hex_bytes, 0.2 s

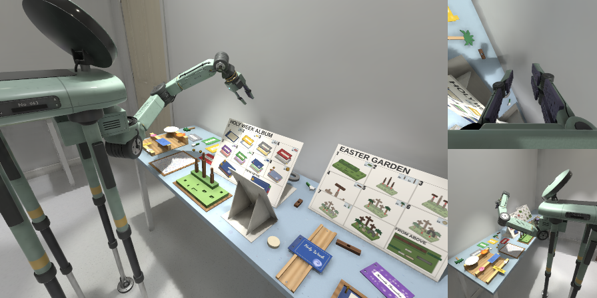R 128 275 1122, 56 75 35, 69 -66 30, 35. Base. Camera 1439, 1 46 89, 100 -2 0

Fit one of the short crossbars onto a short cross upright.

800800800800800800B4890B84D801
